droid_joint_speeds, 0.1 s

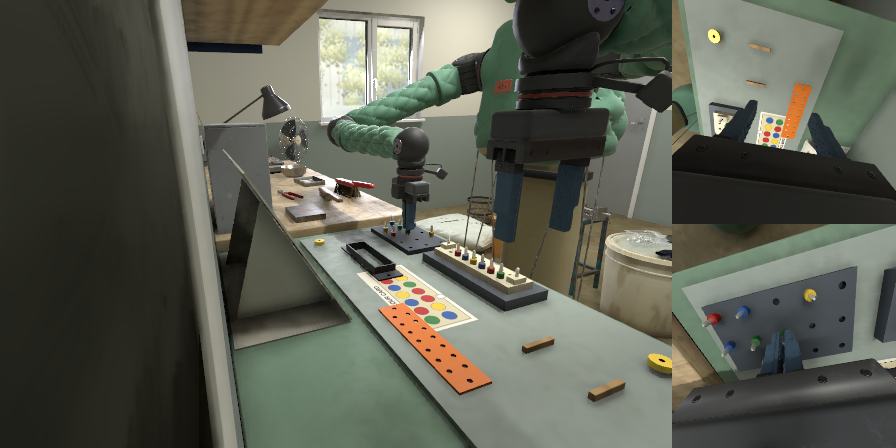R joints 68 24 -87 105 -112 90 -87, 669 59 910, 0 0 -100, 21 98 0, 5. L joints 89 53 -94 73 -89 86 99, 921 514 1072, 0 0 -100, 98 -20 0, 72. Torso joints 783. Base. Camera 1299 707 1193, -50 -81 -30, -84 54 -3

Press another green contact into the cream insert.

[0.04, 0.01, 0.03, 0.03, 0.05, 0.04, 0.02, 1.00, 0.00, 0.00, 0.00, 0.00, 0.00, 0.00, 0.00, 0.35, 0.001, 0.000, 0.000, 0.00]
